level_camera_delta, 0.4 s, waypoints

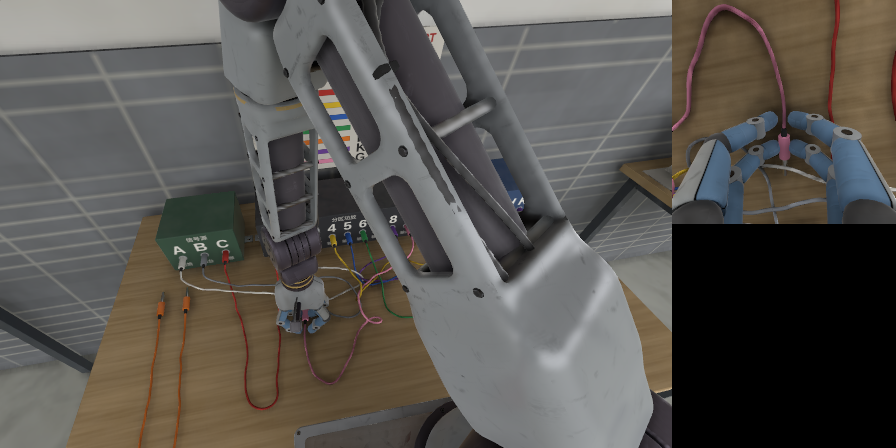R -67 623 300, 2 100 -5, -100 2 -4, 10, tips 18 -14 144, 18 12 144, -18 13 144, -18 -12 144. Base. Head -10 47. Camera 637, 0 73 68, 100 0 0

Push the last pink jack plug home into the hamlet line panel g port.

R499505499500500500504t500500502i500502503m500507503r500492503 B500500500
